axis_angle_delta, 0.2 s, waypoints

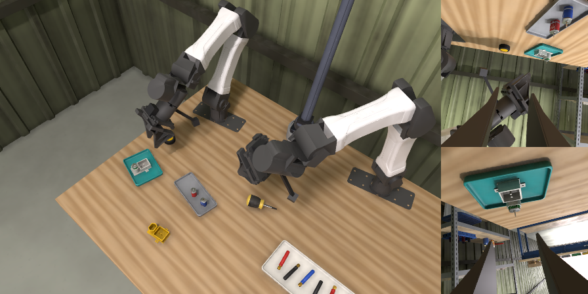R 334 -371 106, 66 -31 -68, 43 90 0, 46. L 330 -52 181, -13 -82 -56, 98 -17 3, 34. Camera 806 164 955, -52 -32 -79, -52 86 -1

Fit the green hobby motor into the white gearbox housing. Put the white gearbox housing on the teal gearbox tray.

done
